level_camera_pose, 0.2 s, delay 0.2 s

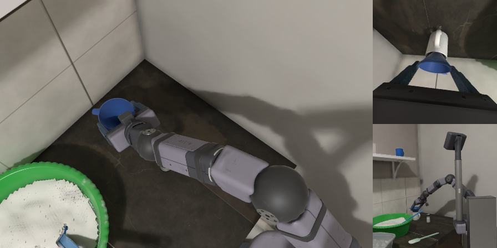R -193 853 447, -45 65 61, -79 3 -61, 103. Camera 985, 1 90 44, 100 -1 0
R452713362455565561421503439103

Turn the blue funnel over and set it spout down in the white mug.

R452714362455565561421503439099
